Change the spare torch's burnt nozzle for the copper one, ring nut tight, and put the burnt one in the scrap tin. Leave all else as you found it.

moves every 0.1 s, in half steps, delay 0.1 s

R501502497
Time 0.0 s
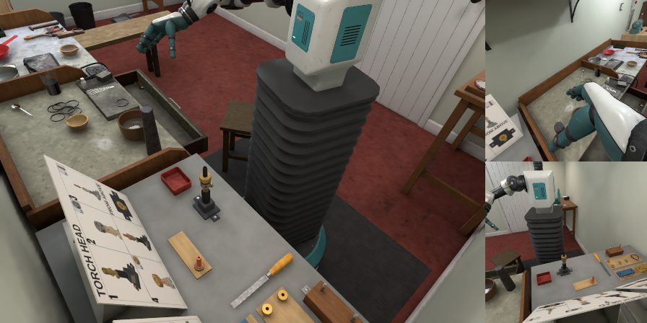C545 R439620488476569432406502535096t515488623i521606624m504606625r487607622l472604602e496607585

B499502501
B497507503
B494514505
B491522508
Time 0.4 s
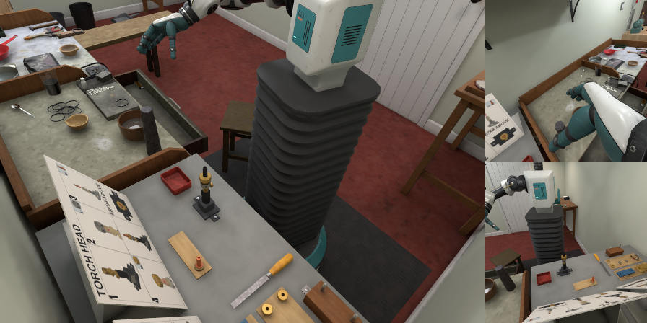C545 R440620486477569432406502534096t515488623i521606624m504606625r487607622l472604602e497607584

B487529510
B484534513
B482540515
B480545517
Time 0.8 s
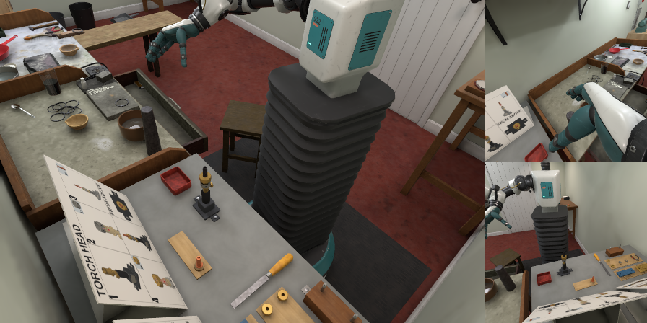C545 R451619473479569431405502531096t515488623i521606624m504606625r487607622l472604602e504608574

B478549518
B477552520
B476554520
B475555520
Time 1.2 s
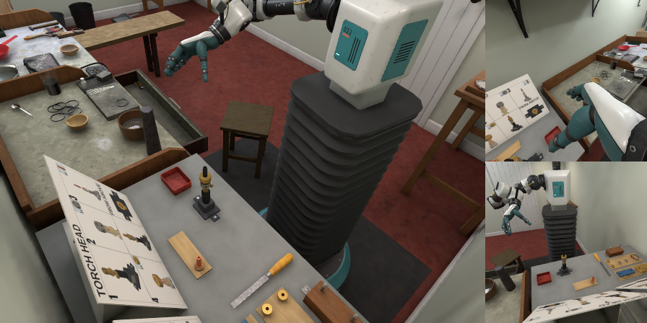C545 R469620452483569430403502526096t515488623i521606624m504606625r487607622l472604602e516607557

B475555521
B476554521
B477552520
B478549518
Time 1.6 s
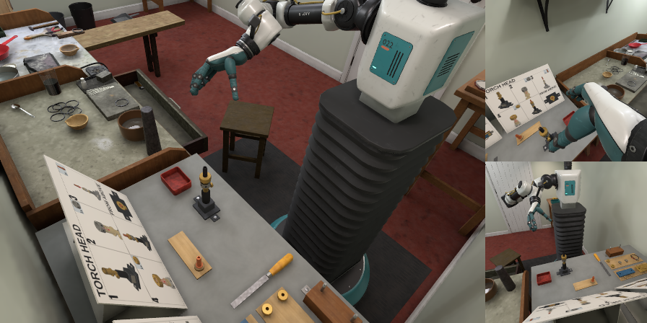C545 R490620431487569429402502520096t515488623i521606624m504606625r487607622l472604602e531607538

B480544516
B482541515
B484535513
B487529511
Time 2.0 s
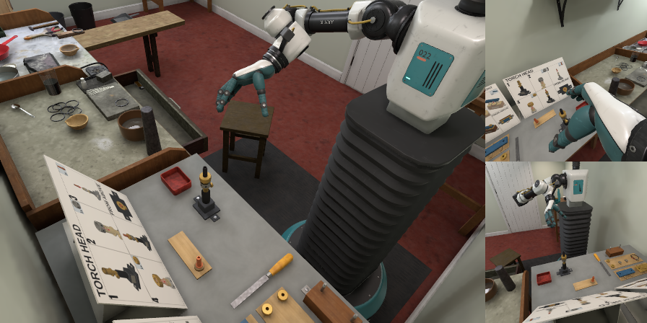C545 R509620414490569429401502515096t515488623i521606624m504606625r487607622l472604602e544607523

B490522509
B494515506
B497508503
hold
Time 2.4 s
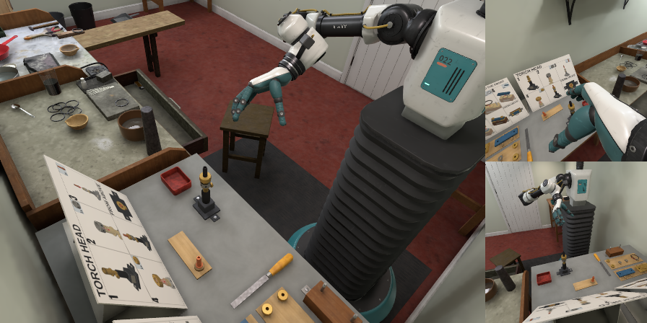C545 R517619407492569429401502513096t515488623i521606624m504606625r487607622l472604602e552607516

hold
hold
hold
hold
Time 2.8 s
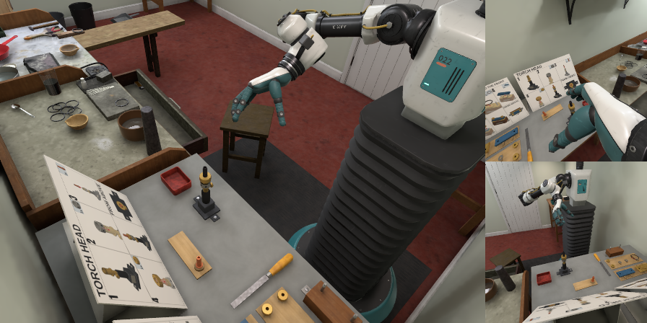C545 R517620407492569428401502513096t515488623i521606624m504606625r487607622l472604602e552607515

hold
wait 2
R502502498
R503500493498500498500
R505500487491500496500
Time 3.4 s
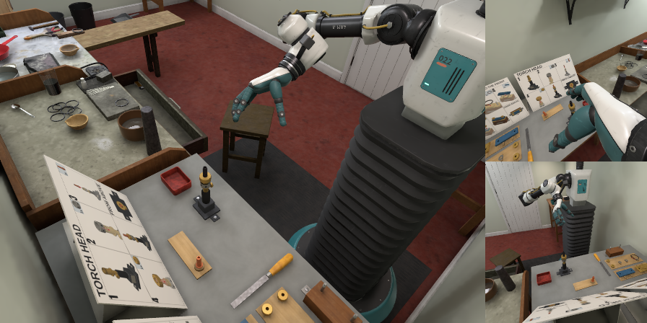C545 R517620407492569428401502513096t515488623i521606624m504606625r487607622l472604602e552607515

R506498480486498493500
R509496474482498490500
R512492467475498487500
R513488463468498482500
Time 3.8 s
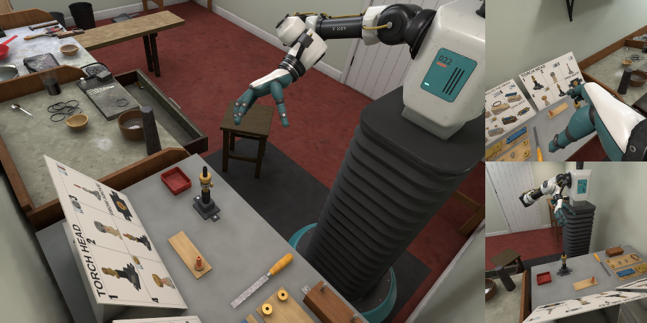C545 R518619404496563422401508512096t515488623i521606624m504606625r487607622l472604602e552609514

R514482458463498479500
R515478456458498476500
R517472454453498471500
R515466456448498466500
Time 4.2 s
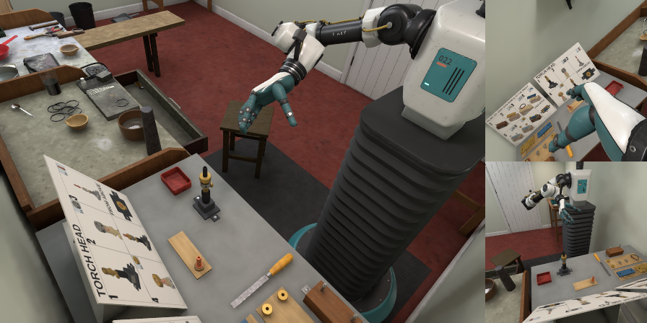C545 R522614395505541409403525506096t515488623i521606624m504606625r487607622l472604602e554616511

R513458456443500463500
R510452459439500460500
R505446466434498456500
R499442476429498451500
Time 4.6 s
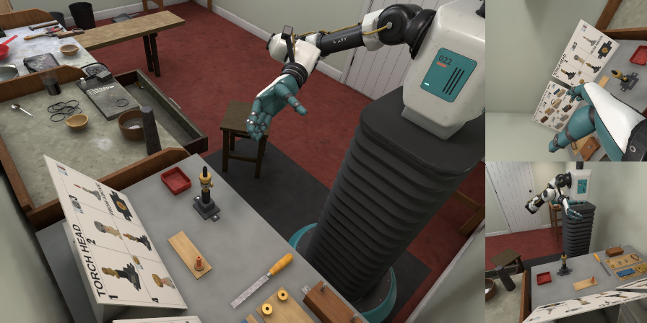C545 R524603386511500401413549491096t515488623i521606624m504606625r487607622l472604602e556625506

R491440486426498448500
R483440495423498444500
R473442508421498443500
R465448519416498440500
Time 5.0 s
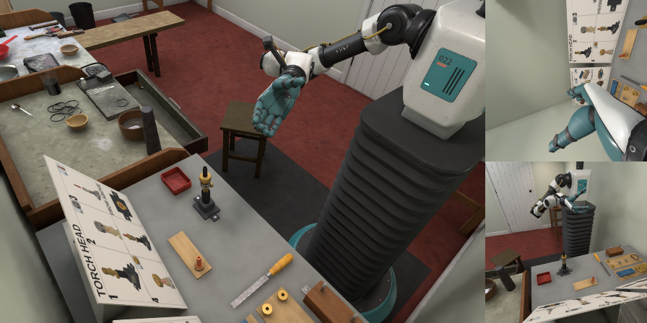C545 R522588383502447415436564458096t515488623i521606624m504606625r487607622l472604602e561635499

R456460534414498440500
R448472545412498439500e537546453
R440488557409500437500e535542454
R438502566406500440500
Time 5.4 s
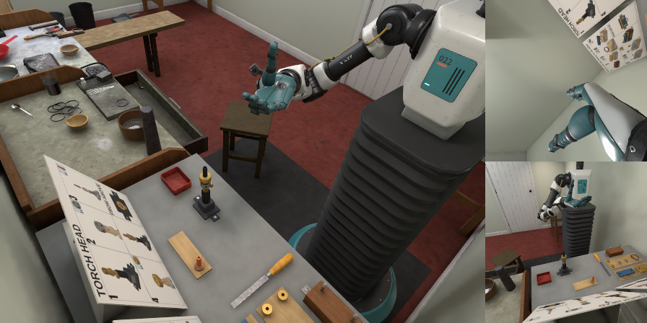C545 R512577392470413460463549421096t515488623i521606624m504606625r487607622l472604602e569646489

R435518573404500442500
R436528576402502449500
R439536580402504453500
R441542582402506459500
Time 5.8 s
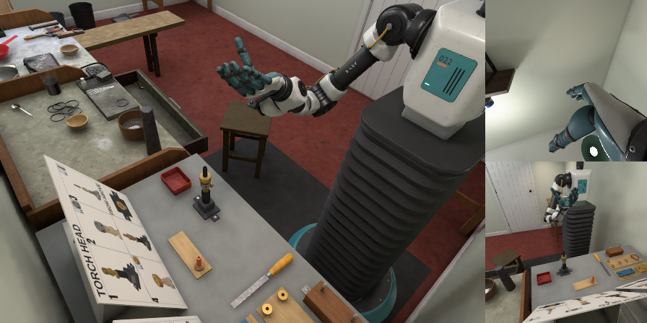C545 R497580409435426518475499403096t515488623i521606624m504606625r487607622l472604602e576653478

R447548578404508463500
R451552571406510468500
R460562563406512470500
R466572552406516472500
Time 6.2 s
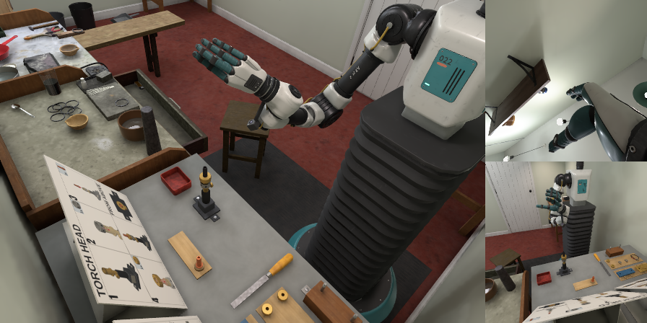C545 R484591428422474557463446425096t515488623i521606624m504606625r487607622l472604602e579656468

R475578538407516474500
R484580524406518479500
R491582508404520481500
R498580490407520483500
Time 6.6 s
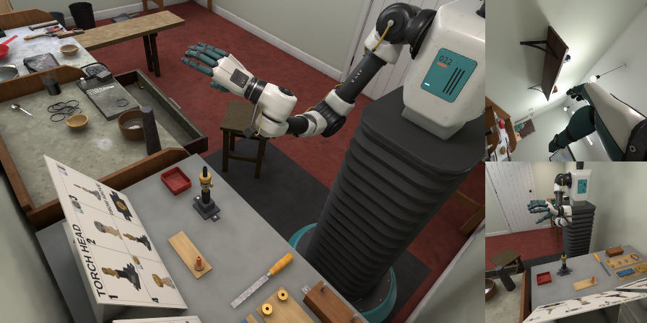C545 R478609437429532563444420478096t515488623i521606624m504606625r487607622l472604602e578655456

R503574475411522486500
R509568463418524486500
R516558458426524487500
R521550453434524487500
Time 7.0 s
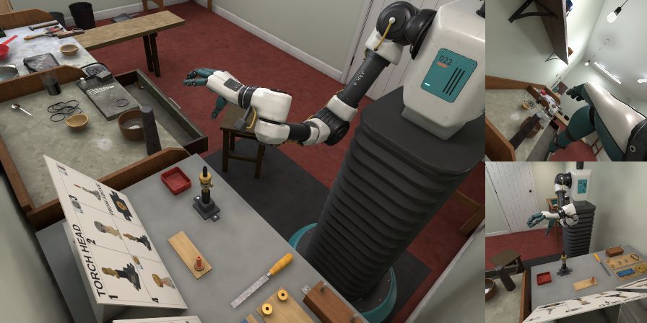C545 R479627433444573538437432538096t515488623i521606624m504606625r487607622l472604602e577653443

R522544450440524486500
R524538450446524487500
R525532454454524485500
R526526456462522485500
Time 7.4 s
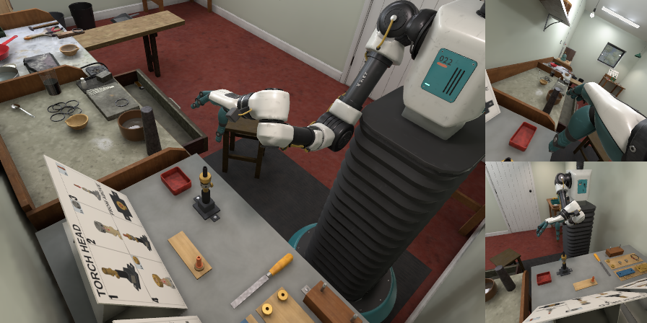C545 R484637422456589510442463572096t515488623i521606624m504606625r487607622l472604602e577649433

R526518458467520488500
R525516462473516489500
R522512469478514490500
R519510474481512490500
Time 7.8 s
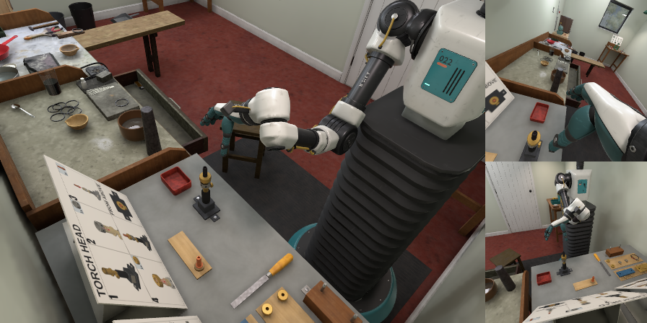C545 R489642412464593493452488587096t515488623i521606624m504606625r487607622l472604602e577646426

R514506479486510493500
R511504485493506495500
R509504492495504497500
hold
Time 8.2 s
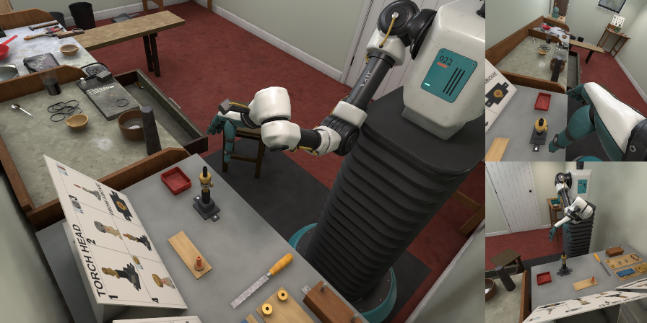C545 R492643408468594486458499591096t515488623i521606624m504606625r487607622l472604602e577644423

hold
hold
hold
Ri501500500r500492501l500498501
Ri502500500m501500500r500462496l502480507
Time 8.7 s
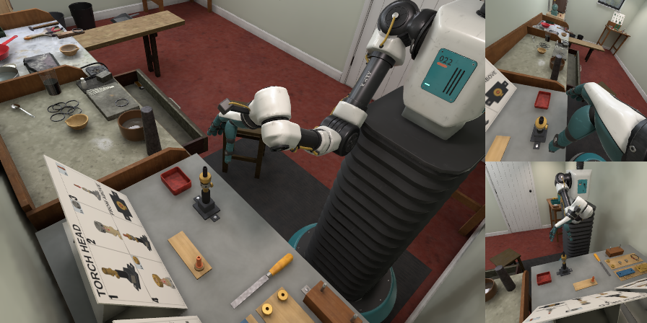C545 R493643407469594485458501591096t515488623i521606624m504606625r487606622l472604602e577644422

Ri502500500m502500500r502438471l505449498
Rm502500500r502449450l507439471
Rr503476452l505461452
Rl502488464
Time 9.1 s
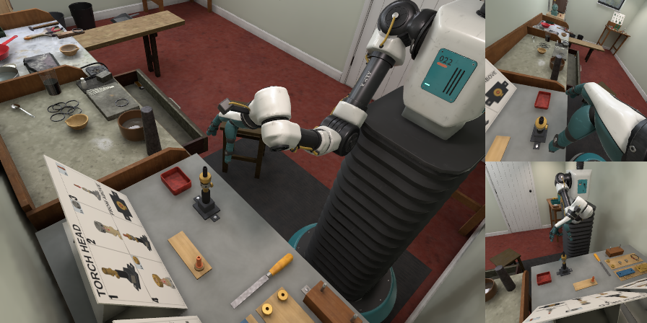C545 R493643407469594485458501591096t515488623i523606624m506606625r490541582l478542587e576644422

Rr500500492l500502486
Rl501500498
R497508495502502498500t500511501i500485501m500488500l500500497
R489522488504506491500t500512501l500500497
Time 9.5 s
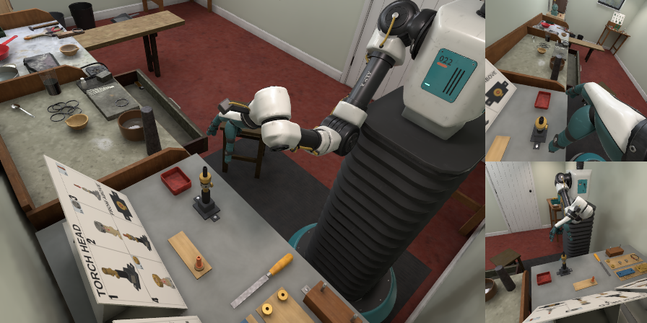C545 R493643407469594485459501591096t515488623i523605625m506606625r490540567l479539562e576644422

R482532483505508485500t500513501i501488500m500488500
R480536482505508483500t500512500i501489500m500488500
R478536482505508485500t500512500i500488500m500488500
R480536482505508485500t500511500i500488500m500488500
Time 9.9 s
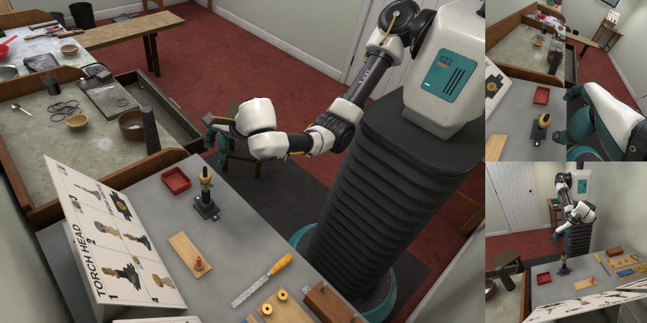C545 R489650404479597490464501593065t515506625i524585626m506588625r490540567l478539560e572640421

R482536481505510485500t500510500i500495500m500490500
R480536482505510485500t500503500i500497500m500495500
R483534485505508485500t500503500m500497500
R488532490503508487500t500499500r500500499
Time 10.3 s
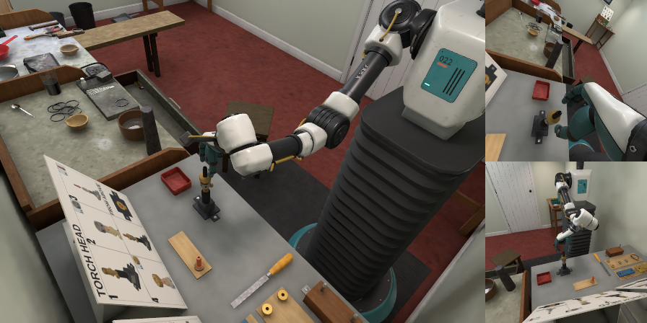C545 R485658401489599495470501596046t515515625i524576626m506577625r490540567l478539560e565633418

R494530493504508491500t500508499i500495499m500495499r500500498l501500499
R497528496505506493500t500502500i500499500m500499500r500500499l501500500
R499526496503506493500t500508499i500497500m500497499l500500499
R500526498502506491500t500498500i500502500m500502500r500500501l500500501
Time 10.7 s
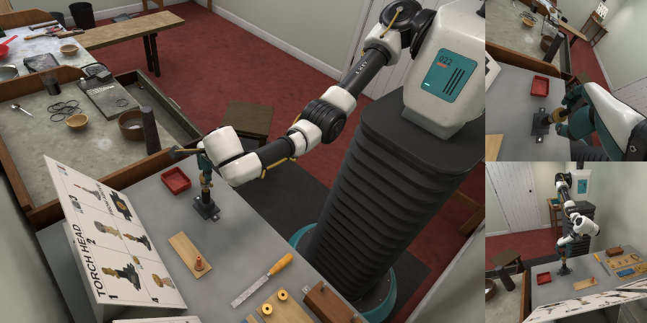C545 R483664400496600499475500597039t515520624i524574625m506574625r490540565l479539559e560627416

R500520498503504493500t500498500
Ri500502500
hold
hold
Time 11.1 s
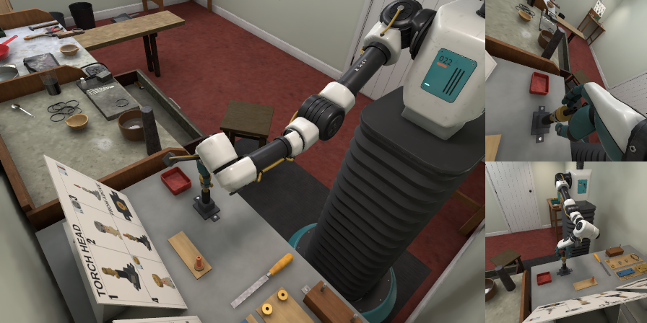C545 R483667399500600500478500598041t515519624i524575625m506575625r490540566l479539560e558623415

hold
hold
R504502499
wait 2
R504500499
hold
Rt500506500i500494500m500495500
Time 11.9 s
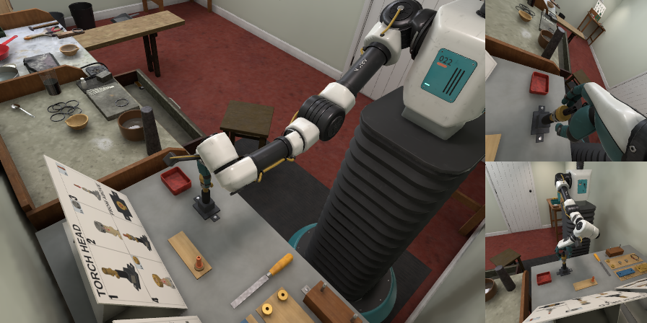C545 R483667399500600500478500598042t515519624i524575625m506575625r490540566l479539560e558623415

Rt500512500i500488500m500489500
Rt500511500i500488500m500489500
Rt500501500i499499500m500501500l500500499
Rt502518494i498493497m500495496r500501498l500500498
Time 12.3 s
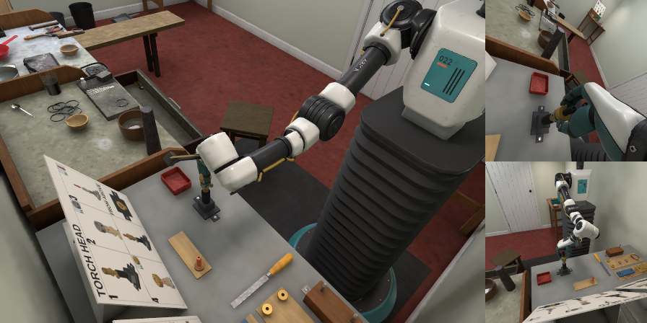C545 R483667400500600500478500598028t515525625i525568626m506568626r490540566l479539560e558623415

Rt504534486i497484494m500487493r500500497l501500497
R502500500t505540481i497479492m499482492r500500497
R502500502500498500500t505537482r500500497l501501497
R502500502500496500500t505540481i497475492m499479492r500500497
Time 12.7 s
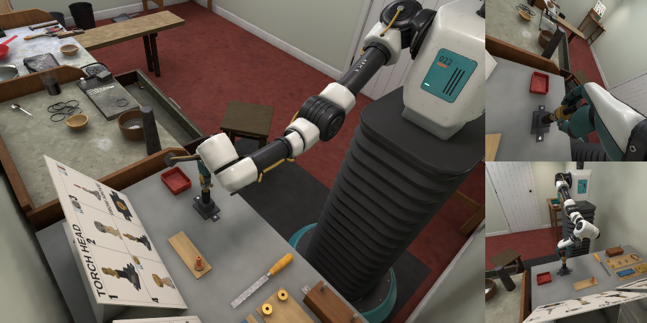C545 R483667399500600500478500597025t515529624i523569625m505569624r490540563l479539557e558623415

R502500502500484500500r500500497l501500498
R502498502500472500500t505540480r500500497l500500498
R504500501500468500500
R502500500500470500500i498476491m501482492r500501497l500501498
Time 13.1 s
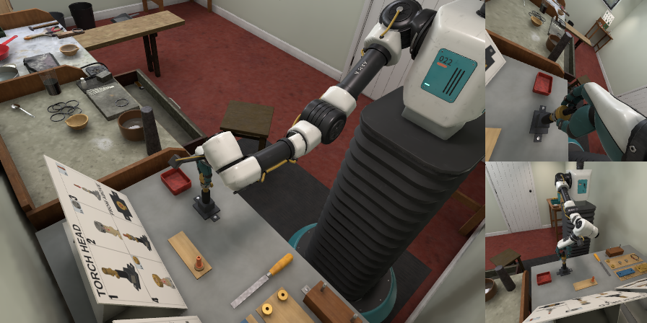C545 R483667400501600500464500593025t517528624i522569626m504566624r490540560l479540554e560627416

R502500500500478502500
R500500500498484502500
R500500498498488500500t498541480i498475491r500501499l500501499
R500500498500490500500
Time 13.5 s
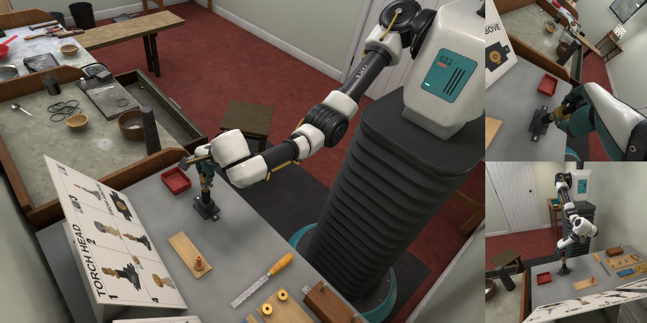C545 R484667400500600500451500587024t521528624i522569626m504566624r490541557l479541552e564632418

R500500498500490500500t496540480r500501499l500501499
R500500498500490500500
R500500498500488500500
R500500498500488502500t494540480r499501499
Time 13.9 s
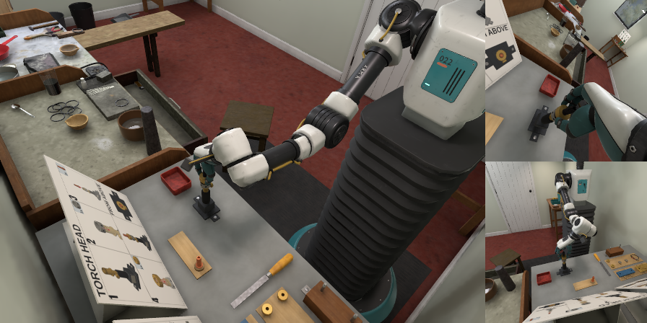C545 R484667400501600500446500584024t521528624i522569626m504566624r490542556l478542551e565634419

R500500498500488502500
R500500498500488500500
R500500500498488500500
R502500500498486500500t494540480
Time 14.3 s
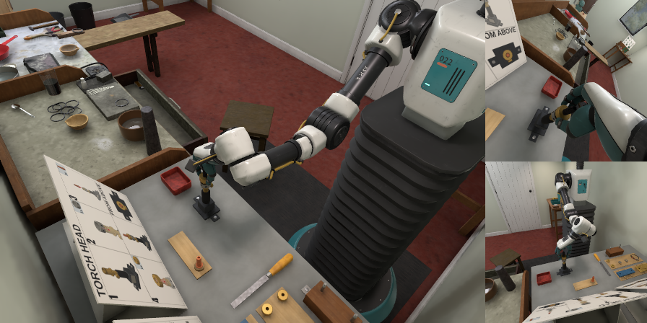C545 R484667400500600500440500580024t519528624i523569626m504566624r490543556l478542551e566635420

R502500500500482500500
R502500500502480500500
hold
R505500503500496500500t504539481i498478492m501479491
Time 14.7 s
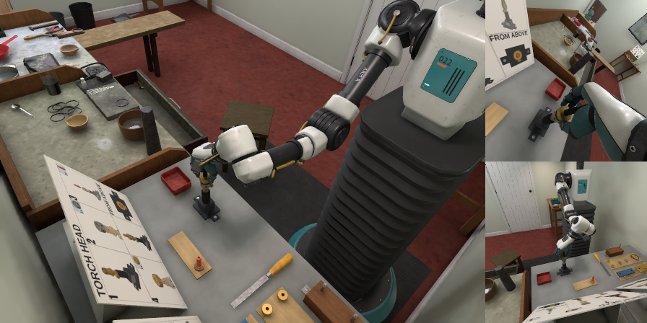C545 R483667399500600500431500572024t509529623i523567625m505569625r490543556l478542551e568637421

hold
hold
R505500503500500500500t508532487i496484494m499483493
R504500501500492500500t508525492i496488497m499487496
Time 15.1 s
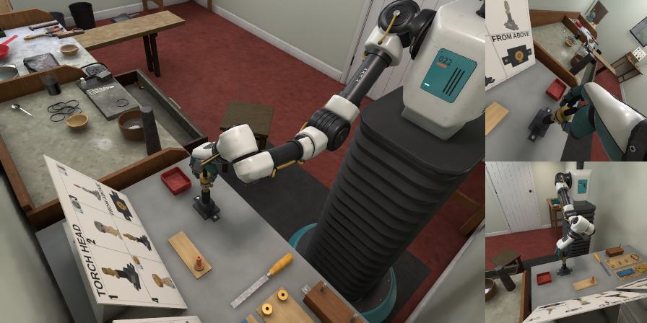C545 R483667399500600500430500572023t506529623i526566625m507569625r490543556l478542551e568638422

R505500503500454498500t509520494i497491497m500489496
R505500503500414498500t509518495i497491497m500490497
R505500503500394500500t507517496i498492498
R502500502500390500500t504516496m500492498
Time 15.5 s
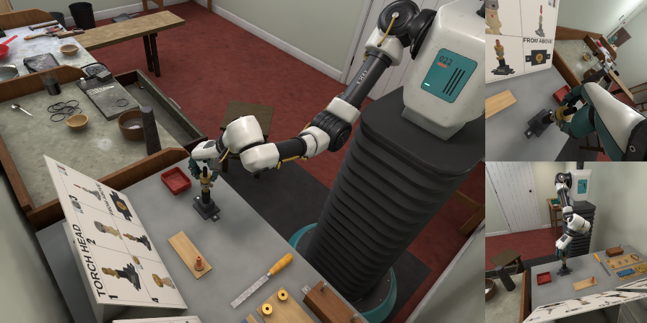C545 R483667400500600500408500538026t512527624i525568625m507569625r490543556l478542551e572643427

R502502500498388500500t502515496m500493498
R502502500498388500500t502514496
R502502500498386500500i498492497m500494498
R502502500500388498500t502514497i498492498
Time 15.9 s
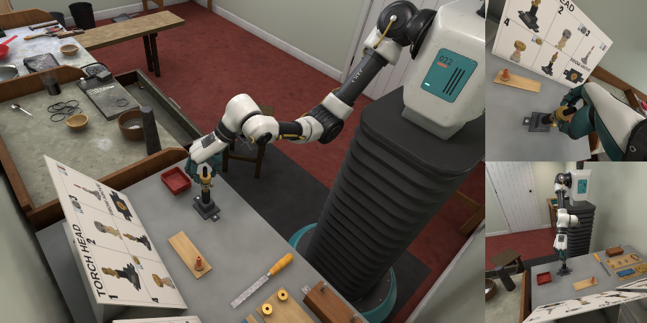C545 R483667400500600501408500460027t513526624i525568626m506568625r490543556l478542551e571650442

R504500499500388498500t502514497
R504500499498388498500
R502502500498388498500
R502500500498388498500
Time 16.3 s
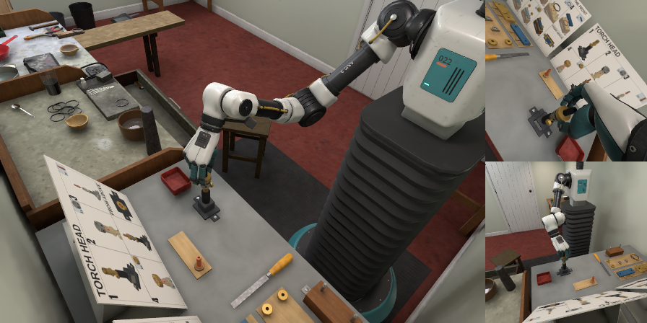C545 R483667400499600501465500406027t513526624i524568625m506568625r490543556l478542551e559644456

R502500500500398498500t503513497
R502502498500404498500
R502500498500424498500
R504500499498452498500
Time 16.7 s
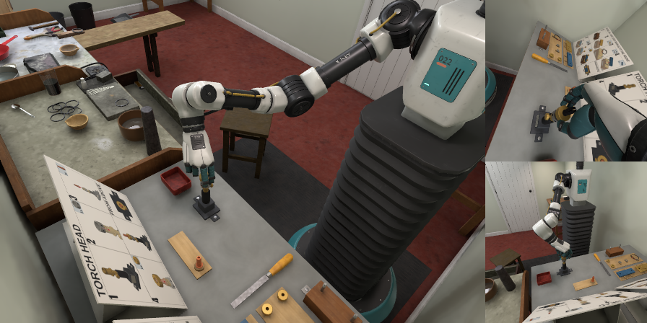C545 R483667400500600500536500407027t514526624i524568625m506568625r490543556l478542551e546630449

R504500499500472500500m500496499
R504500501500478500500
R504500499500478500500
R504500499500480500500
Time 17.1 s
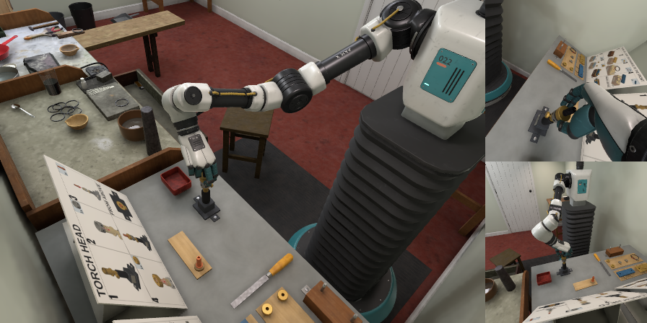C545 R483667400500600499555499417027t514526624i524568625m506568625r490543556l478542551e542622442

R504500499500480502500
R504500499500480502500
R504500499500480500500
R500502498502480500500
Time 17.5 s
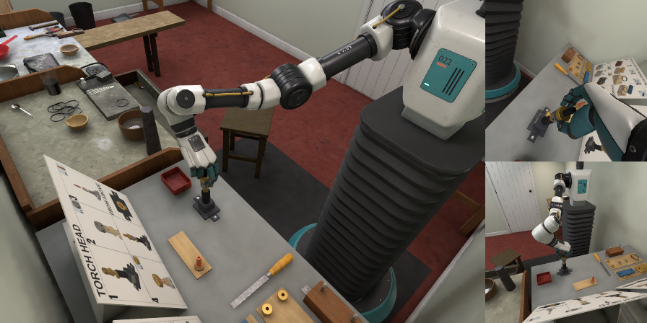C545 R483667400500600499567500426027t514526624i524568625m506568625r490543556l478542551e539616438

R502500500502480500500
R504500501500486502500e485436477
hold
R504500499t503514497
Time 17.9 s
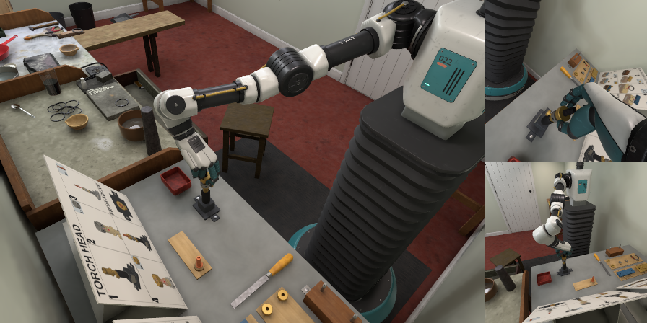C545 R483667400500600499575500434027t515526624i524568625m506568625r490543556l478542551e536601432

hold
Rt502512497i499494498m500496499
Rt501505499i500497500m500498500
Rt500499500i500501500m500501500e500514502
R502502500500510500500t500497500i500503500m500503500
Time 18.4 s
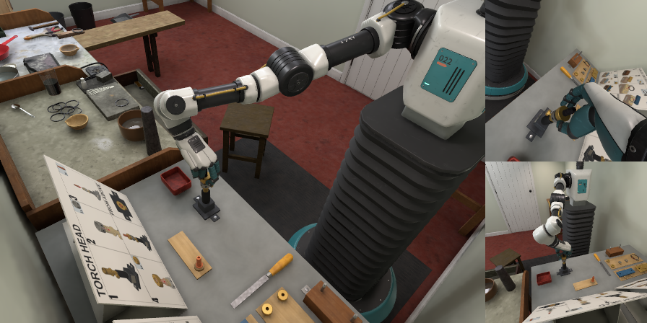C545 R483666400500600500575500434028t515525624i524568626m506568625r490543556l478542551e536601432

R502502502500518500500t500496500i500505500m500505500
R504502501500524500500
R502500502500524500500i500503500r500499502l500499501
R502500502500524500500m500501500r501497503l500500503
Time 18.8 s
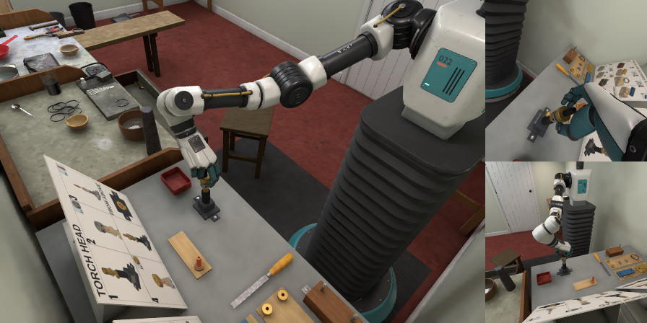C545 R483667400500600500566500425037t515521624i524573626m506573625r490543556l478542551e539613437

R502500500500524500500t500499500r500498506l500499504
R504502499500524500500r500499504l501497504
R502502500500526500500r500500503l501498505
R502502500500528500500r500500502
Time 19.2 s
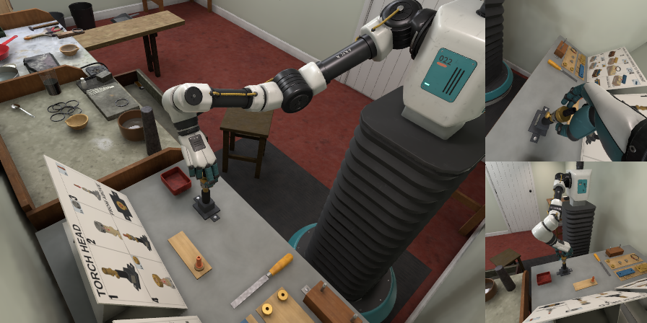C545 R483667400500600500552500415039t515520624i524574626m506573625r490540562l478539556e542621442

R502500500500548500500r500500502
R504500499500574500500r500500502l500500502
R504502501500592500500r500500502
R504502499500600500500r500500502
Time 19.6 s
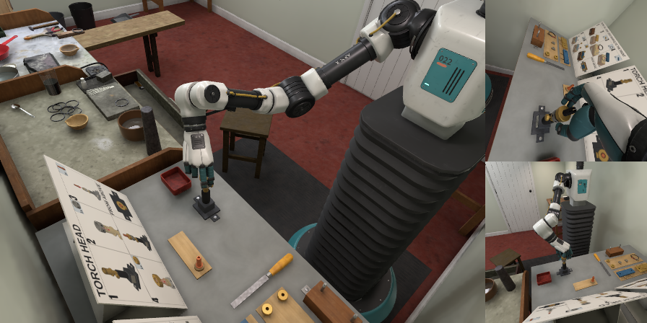C545 R483667400500600501513500401039t515520624i524574626m506573625r490540564l478539559e547632451

R504500497498606502500
R505502497498610502500
R504502497500610500500
R502502498500608500500
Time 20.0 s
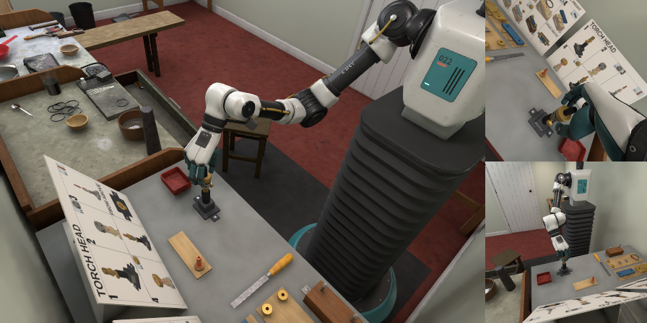C545 R484667400500600499441500419039t515520624i524574626m506573625r490540566l478539560e561645456

R502500498502610500500
R504502497502610500500
R501502496504610499500
R501502496504610499500
